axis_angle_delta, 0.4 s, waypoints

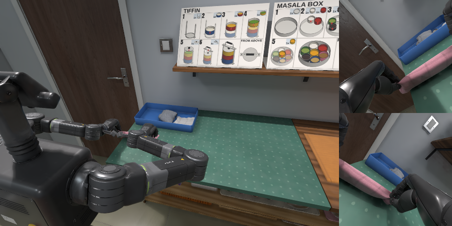R 541 -105 831, 42 0 -91, 91 0 42, 0, tips 15 34 124, 23 45 124, 4 46 125, -13 47 122, -28 49 109. L 541 99 833, 43 0 -90, -90 0 -43, 0, tips 13 -39 125, 21 -51 126, 3 -49 127, -12 -47 122, -28 -49 110. Base. Camera -176 -488 1509, 79 28 -55, 29 -96 -7

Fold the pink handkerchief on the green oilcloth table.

right position: -4.8 0.0 -2.5; rotation: 0.50 -0.87 0.00 0.7; gripper: 0.0; thumb: 0.2 1.8 -0.7; index: -0.3 -0.8 -0.4; middle: 0.1 -0.4 -0.2; ring: 0.0 0.0 0.0; little: 0.0 0.0 0.0
left position: -4.8 0.1 -2.6; rotation: -0.07 -0.91 -0.41 0.2; thumb: 0.3 -1.4 -0.5; index: 0.0 0.8 -0.3; middle: 0.1 0.6 -0.3; ring: 0.0 0.0 0.0; little: 0.0 0.0 0.0
base: 0.0 0.0 0.0
